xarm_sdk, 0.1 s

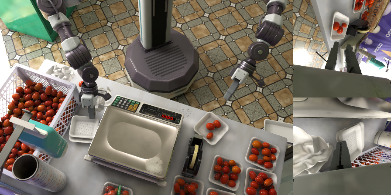R 495 -594 28, 51 -27 -82, 72 -38 58, 1. L 684 -57 115, 37 -69 -62, 23 -58 78, 22. Camera 994 -534 1156, -40 16 -90, 41 91 -2
right.set_servo_cartesian([494.9, -594.5, 27.6, 144.8, -0.1, 62.3])
right.set_gripper_position(12)
left.set_servo_cartesian([684.0, -56.8, 115.2, 128.3, -3.3, 25.8])
left.set_gripper_position(180)

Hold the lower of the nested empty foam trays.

right.set_servo_cartesian([495.1, -594.7, 27.0, 144.8, -0.1, 62.3])
right.set_gripper_position(3)
left.set_servo_cartesian([684.1, -57.1, 115.0, 128.2, -3.2, 25.8])
